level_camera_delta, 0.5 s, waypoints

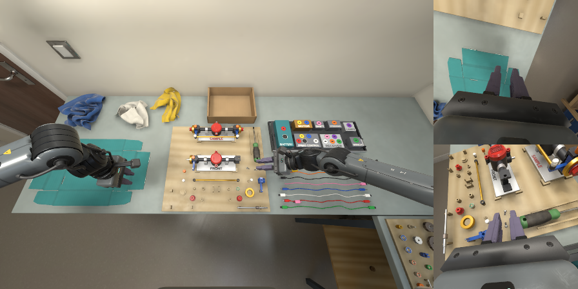R 195 695 209, -75 65 10, 13 0 99, 21. L -332 597 128, 0 100 0, 0 0 -100, 23. Base. Head 0 66. Camera 769, 0 91 41, 100 0 0

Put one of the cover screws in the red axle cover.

R498501498501486505500 L500500499500500500500 B500500500
